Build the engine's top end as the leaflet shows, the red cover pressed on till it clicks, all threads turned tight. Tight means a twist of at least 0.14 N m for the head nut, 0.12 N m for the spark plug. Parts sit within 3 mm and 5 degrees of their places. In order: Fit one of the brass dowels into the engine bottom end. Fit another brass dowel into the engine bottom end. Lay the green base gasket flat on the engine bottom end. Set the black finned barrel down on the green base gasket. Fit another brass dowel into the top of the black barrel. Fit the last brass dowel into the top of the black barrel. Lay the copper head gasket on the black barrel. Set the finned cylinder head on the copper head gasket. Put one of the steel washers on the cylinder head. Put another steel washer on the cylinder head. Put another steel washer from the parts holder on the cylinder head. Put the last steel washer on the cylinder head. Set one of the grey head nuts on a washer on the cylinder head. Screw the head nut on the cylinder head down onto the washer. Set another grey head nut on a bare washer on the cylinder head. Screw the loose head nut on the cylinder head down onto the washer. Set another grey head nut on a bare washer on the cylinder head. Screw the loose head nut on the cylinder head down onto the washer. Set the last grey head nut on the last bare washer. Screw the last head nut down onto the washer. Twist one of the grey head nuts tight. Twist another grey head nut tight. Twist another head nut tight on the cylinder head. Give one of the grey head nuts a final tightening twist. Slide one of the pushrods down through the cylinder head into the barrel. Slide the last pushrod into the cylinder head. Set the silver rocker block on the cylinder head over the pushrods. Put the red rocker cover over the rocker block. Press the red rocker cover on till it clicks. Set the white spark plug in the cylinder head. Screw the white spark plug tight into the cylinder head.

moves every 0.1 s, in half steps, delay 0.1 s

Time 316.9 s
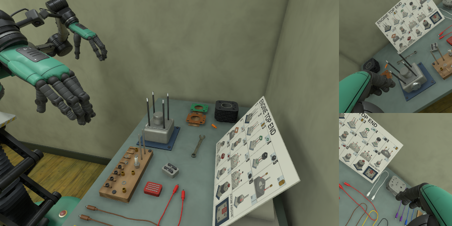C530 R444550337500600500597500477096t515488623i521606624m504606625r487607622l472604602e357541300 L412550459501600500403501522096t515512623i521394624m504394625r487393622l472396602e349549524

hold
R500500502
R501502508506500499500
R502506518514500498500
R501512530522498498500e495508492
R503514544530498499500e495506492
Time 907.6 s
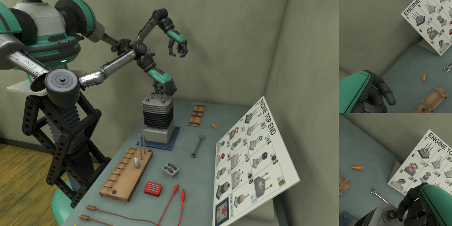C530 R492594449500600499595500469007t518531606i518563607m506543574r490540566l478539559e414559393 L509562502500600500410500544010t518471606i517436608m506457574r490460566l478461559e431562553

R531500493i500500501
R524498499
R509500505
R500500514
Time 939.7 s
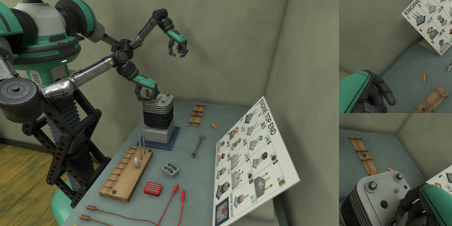C530 R474595439500600499596500528005t517531607i519559607m506543567r490540560l479539555e400557365 L509562502500600500410500544010t518471606i518436608m507456574r490460566l478461559e431562553

R500504500
R502504500
R502504500m500500501
R500498500
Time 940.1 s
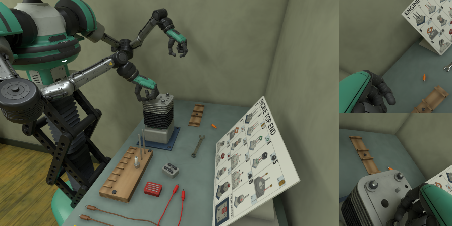C530 R474596439500600499596500528004t517532606i519559607m506543567r490540561l479539555e400557365 L509562502500600500410500544010t518471606i517436608m507456574r490460566l478461559e431562553

Rt500500501
R502500500t500501501i499501501m500500502r500500502l500500502
Rm500500502
Rm500500502
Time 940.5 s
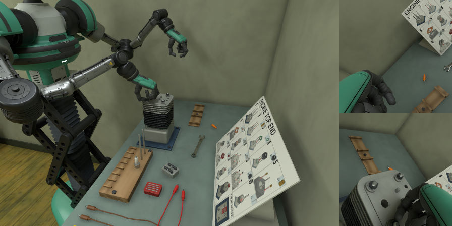C530 R474596439500600499596500528004t517532607i518560607m506543569r490540562l479539556e400557365 L509562502500600500410500544010t518471606i517436608m507456574r490460566l478461559e431562553

Rm500500502r500500501
R502500502l501500501
R498500502
R498498500
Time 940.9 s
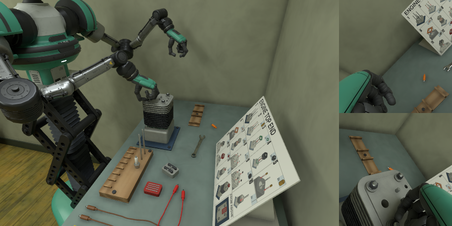C530 R474595439500600499596500528004t517532607i518560608m507543571r491540563l479539557e400557365 L509562502500600500410500544010t518471606i517436608m507456574r490460566l478461559e431562553

Ri500501500m500500502r499500502l500500501
Rm500501503l500500502
R498500500r500500502
Rt501500499
hold
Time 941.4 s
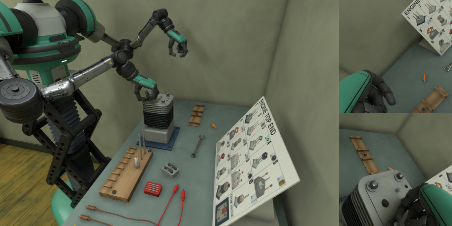C530 R474595439500600499596500528005t517532607i518561608m507544573r490540565l479539559e400557365 L509562502500600500410500544010t518471606i517436608m507456574r490460566l478461559e431562553

hold
Rt500505500i501495500m500500501r500500501
hold
R500500500i500495500
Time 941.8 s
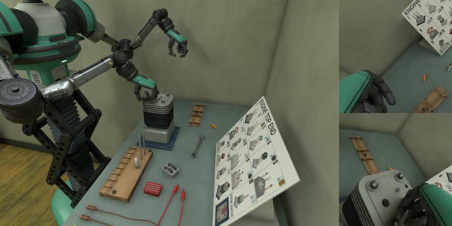C530 R474595439500600499596500528003t518534606i519559608m507544574r490540566l479539559e400557365 L509562502500600500410500544010t518471606i518436608m507456574r490460566l478461559e431562553

Rt500501499i500497498
Rt501508495i501491494m500500497r500501498l500500498
Rt502515491i503485490r500500497l501500497
Rt500500501i500499500m499499500r499500500l500500501
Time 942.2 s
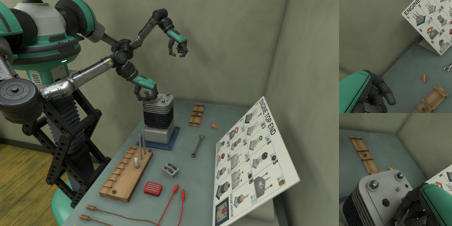C530 R473596439499600500596500528000t517535605i519556608m507544573r490540565l478539558e399557365 L509562502500600500410500544010t518471606i517436608m507456574r490460566l478461559e431562553

Rt500503501
Rt500503502r500500502
Rt500504501
Rl501500500
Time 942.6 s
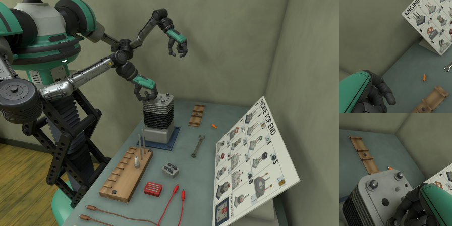C530 R473595439500600500596500527000t517536606i519556608m506543574r490540566l478539560e399557365 L509562502500600500410500544010t518471606i517436608m507456574r490460566l478461559e431562553

Rt501504500
Rt501505500
hold
hold
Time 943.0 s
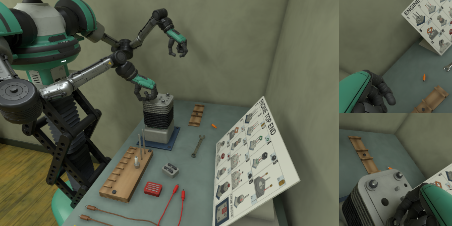C530 R473595438500600500596500527000t517537607i519556608m506543574r490540566l479539560e399557365 L509562502500600500410500544010t518471606i517436608m507456574r490460566l478461559e431562553

Rt501505499
Rt500501499i500498499
Rt501508495i501492496m500500498r500501498l500500498
Rt502515490i503486491m500500497r500500497
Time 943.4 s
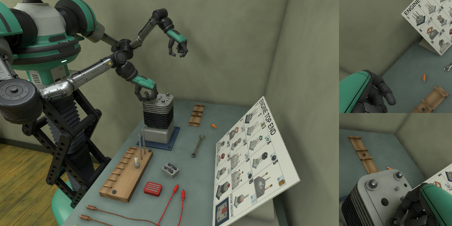C530 R473596438500600499596500527000t517539607i519555608m506543574r490540566l479539560e399557364 L509562502500600500410500544010t518471606i517436608m507456574r490460566l478461559e431562553

Rt503519487i504483488m500500497l501500497
Rm500500497r500500497
Rm500500497r500500497l501501497
R500500502500500500500m500500497
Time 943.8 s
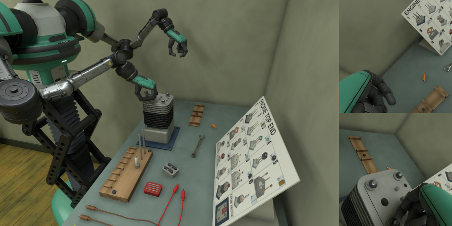C530 R474596438500600499596500527000t517539607i519555608m507543569r491540563l479539557e399557364 L509562502500600500410500544010t518471606i517436608m507456574r490460566l478461559e431562553

Rm499500497r500500497l500500498
Rm499500497r500500497l500500498
hold
Rt502513492i502488493m500500499
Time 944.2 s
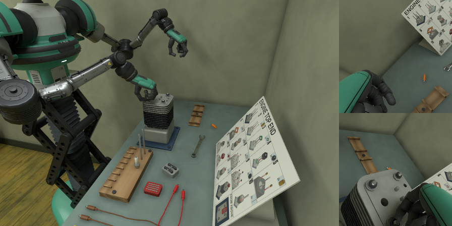C530 R474596438501600500596499527000t517539607i519555608m506543566r491540559l478540554e399557364 L509562502500600500410500544010t518471606i517436608m507456574r490460566l478461559e431562553

Rt501503499i501497499m500500501r500500501l500500501
R500500502t500499500i499500500
Rt500498500i498501500
Rt500497500i499503500r500500501
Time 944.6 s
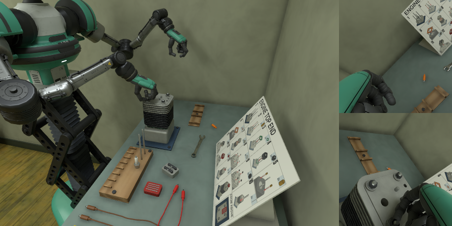C530 R474596438501600500596499527000t517538607i519555608m506543566r491540560l478540554e399557364 L509562502500600500410500544010t518471606i517436608m507456574r490460566l478461559e431562553

Rt500496500i499505500m500500502r500500501l501500501
Rt500495500i499506500m500500505r499500504l501499503
Rm500500506r499500504l501499504
Rm500501505r499501504
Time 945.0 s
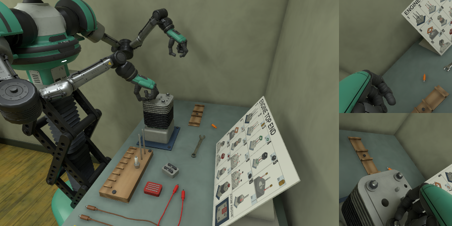C530 R474595439501600500596499527004t517533607i518561608m506543569r490539562l479539557e399557364 L509562502500600500410500544010t518471606i517436608m507456574r490460566l478461559e431562553

Rm500501503l500500502
Rm500501502r500501502
Rr500500501
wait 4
R500498502498498500500
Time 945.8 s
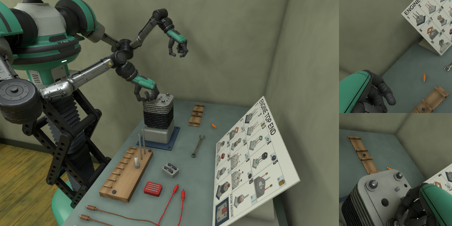C530 R474596439500600499596500527007t517531607i518563608m507544574r490540566l478539559e399557364 L509562502500600500410500544010t518471606i517436608m507456574r490460566l478461559e431562553

R500496504498494502500
R500496504
hold
hold
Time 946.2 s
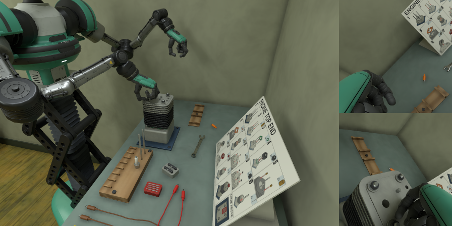C530 R474595439499600499595501530007t517531607i518563608m507544574r490540566l478539559e400557365 L509562502500600500410500544010t518471606i517436608m507456574r490460566l478461559e431562553

Ri500497500
Ri501495500
R500498500498500500500i501495500
Ri501495500
R500500500i500495500
Ri500499500
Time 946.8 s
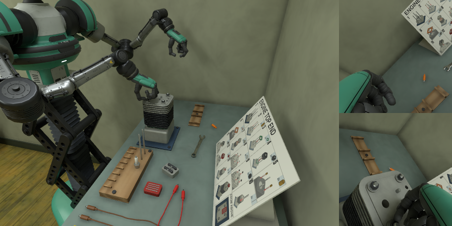C530 R474595439499600498595501530004t517531607i519558608m507544574r490540566l478539559e400556365 L509562502500600500410500544010t518471606i517436608m507456574r490460566l478461559e431562553

Rt501504499i501497498r500500499
Rt501508497i501494496m500500497r500500497l501500498
Rt501509496i501492495
Rm500500497r500500497l501500497
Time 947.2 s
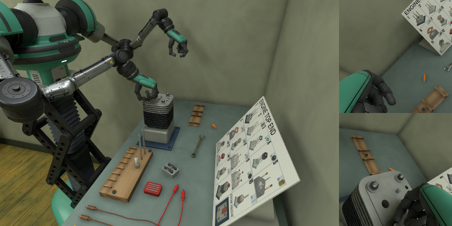C530 R474595439499600498595501530002t517533607i519557608m507544573r490540565l479539559e400556365 L509562502500600500410500544010t518471606i518436608m507456574r490460566l479461559e431562553

Ri502491495m500500497r500500497
Rm500500497l500500497
Rm500500497r500500497
Rt501510495i502489494m500500497l500501498
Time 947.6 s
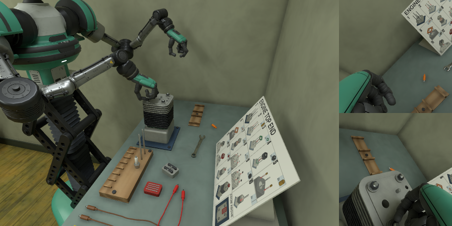C530 R474595439499600498595501530002t517533607i519557608m507544569r490540561l479539556e400556365 L509562502500600500410500544010t518471606i518436608m507456574r490460566l479461559e431562553

Rt502516491i503484490m500500497r500501498l500501498
Rt503520488i504481486m500500497r500501498
Ri504480486m500500497r500501498l500501498
R498502500t503520488m500501498r500501498
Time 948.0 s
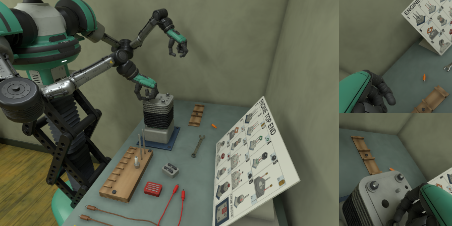C530 R474595439499600498595501530002t517534607i518557609m507544565r490541558l479540553e400556365 L509562502500600500410500544010t518471606i518436608m507456574r490460566l479461559e431562553

Rm500501498
Rr500501499l500501499
Rr500501499
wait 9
R498502500500514500500
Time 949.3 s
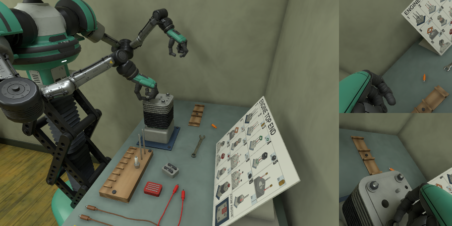C530 R474595439499600498595501530002t518534607i518557609m507545563r490542556l478542551e400556365 L509562502500600500410500544010t518471606i518436608m507456574r490460566l479461559e431562553

R498502500500526500500
R498502500500520500500
hold
R498502500500502500500
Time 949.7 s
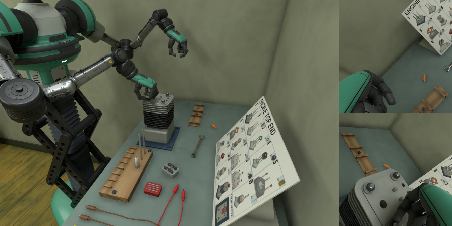C530 R474595439500600498598501519002t517534607i518557609m507545563r490542556l478542551e401558366 L509562502500600500410500544010t518471606i518436608m507456574r490460566l479461559e431562553

hold
R498502500500502500500
hold
hold
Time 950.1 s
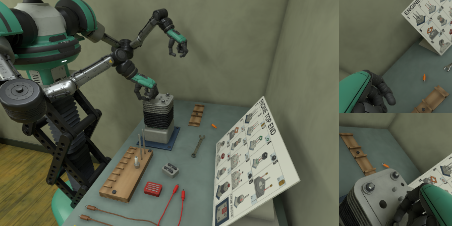C530 R474595439500600498598501518002t517534607i518557609m507545563r490542556l478542551e401558367 L509562502500600500410500544010t518471606i518436608m507456574r490460566l479461559e431562553

Rt503526482i506475479r499501500
R498504500t503527481i506474478
Ri507473477
Rt503527480
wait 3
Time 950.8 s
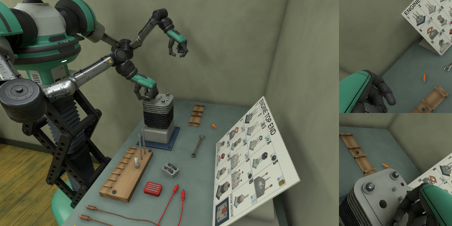C530 R474595439500600498598500518002t518534607i518558609m507545563r489543556l478542551e400558367 L509562502500600500410500544010t518471606i518436608m507456574r490460566l479461559e431562553

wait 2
R500504500500518500500
R500504500500532500500
R500504500500526500500
hold
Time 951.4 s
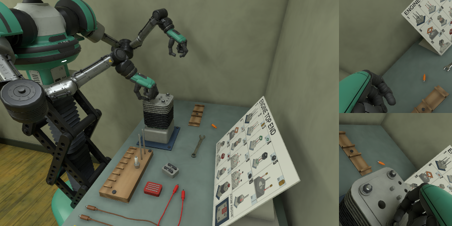C530 R474595439500600498600500507002t517535607i518558609m507545563r489543556l478542551e401559368 L509562502500600500410500544010t518471606i518436608m507456574r490460566l479461559e431562553

hold
hold
hold
hold
